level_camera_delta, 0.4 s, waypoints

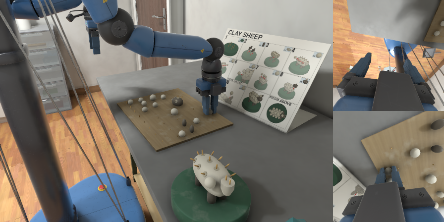R 144 426 805, 0 100 0, -95 0 -31, 20. L -326 253 1091, -7 100 -2, 39 0 -92, 94. Base. Camera 454, -2 47 88, 100 4 0

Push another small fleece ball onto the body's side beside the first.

R492460461505500493480 L500500500 B500500500
